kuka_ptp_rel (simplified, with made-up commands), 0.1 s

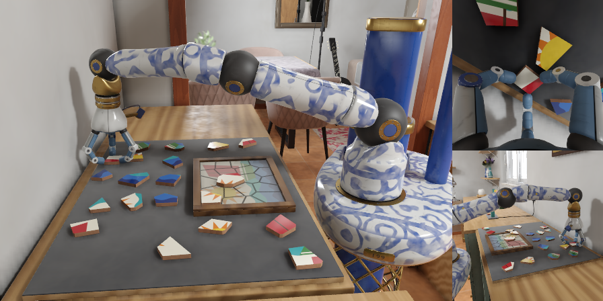R joints 65 66 -38 35 34 83 -122, 227 -634 17, 1 -6 -100, 80 59 -3, 43, tips 0 -29 132, 26 15 133, -25 14 133. Torso joints 469. Base. Camera 941 0 407, -85 -37 -37, -39 92 0

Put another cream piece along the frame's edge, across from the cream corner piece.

GRIP(41.7)
SET_index({index_x -2.6, index_y -1.3, index_z -1.3})
SET_middle({middle_x 1.5, middle_y -1.2, middle_z -0.5})
